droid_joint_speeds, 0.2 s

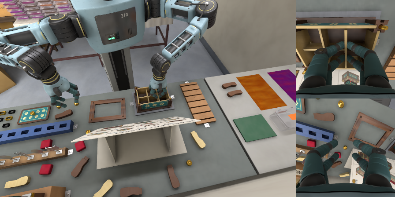R joints 94 98 -85 137 96 -97 -50, 313 -340 181, 0 0 -100, 0 100 0, 33, tips 19 -25 131, 19 25 131, -19 25 131, -19 -25 131. L joints 99 30 -113 112 -90 69 152, 399 69 63, 0 -2 -100, 32 95 -2, 0, tips 19 7 129, 19 -7 130, -19 -6 130, -19 8 130. Torso joints 673. Base. Camera 786 -194 691, -50 27 -82, 47 88 -1

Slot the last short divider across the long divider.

[0.00, 0.00, 0.00, 0.00, 0.00, 0.00, 0.00, 0.70, 0.000, 0.000, 0.000, 0.000, 0.000, 0.000, 0.000, 0.000, 0.000, 0.000, 0.000, 0.000, -0.03, -0.01, -0.02, -0.01, -0.03, -0.02, 0.02, 1.00, 0.000, 0.000, 0.000, 0.000, 0.000, 0.000, 0.000, 0.000, 0.000, 0.000, 0.000, 0.000, 0.000, 0.000, 0.000, 0.00]
